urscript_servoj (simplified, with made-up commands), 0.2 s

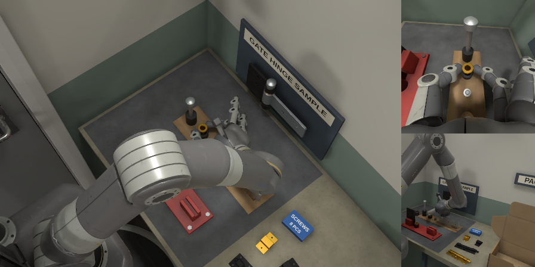R joints 26 29 11 120 36 74 -77, 512 96 51, 5 82 -57, 100 -4 3, 22, tips 0 -25 176, 30 114 166, 0 21 178, -30 115 165. Torso joints 620. Camera 157 -364 1227, 26 35 -90, 79 -61 -1
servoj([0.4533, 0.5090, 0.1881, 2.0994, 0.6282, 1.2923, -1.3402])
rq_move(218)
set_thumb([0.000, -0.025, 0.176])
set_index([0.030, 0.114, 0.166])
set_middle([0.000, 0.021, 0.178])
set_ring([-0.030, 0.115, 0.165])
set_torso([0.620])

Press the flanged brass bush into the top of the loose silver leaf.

rq_move(243)
set_thumb([0.000, -0.018, 0.174])
set_index([0.030, 0.106, 0.171])
set_middle([0.000, 0.010, 0.176])
set_ring([-0.030, 0.107, 0.171])
